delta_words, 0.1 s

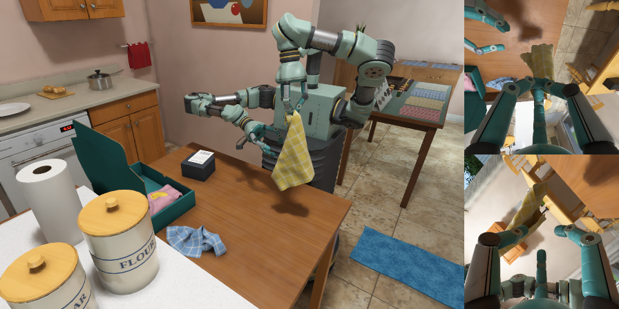R 147 485 897, 56 23 -79, 74 29 61, 50, tips 0 -33 147, 28 16 147, -28 16 147. L 190 310 815, 12 96 -24, 99 -11 2, 0, tips 0 5 147, 6 -1 144, -6 -10 145. Base. Camera 710, -1 50 87, 100 1 0

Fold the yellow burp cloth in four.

R right 3 down 2 near 10 tipnear 6 ccw 4 tipleft 7 open 1t500500500i500500500m500500500 L right 0 open 36t500471478i469515471m529523471 B500500500
